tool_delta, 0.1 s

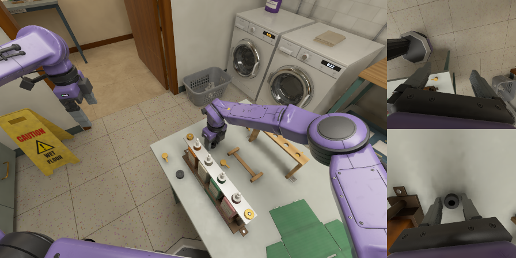R 85 635 422, 0 100 0, 79 0 61, 46. L -342 394 389, 0 100 0, -18 0 98, 93. Base. Camera 650, 0 78 62, 100 0 0

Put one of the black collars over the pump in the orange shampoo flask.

R500500499500500500476 L500500500 B500500500
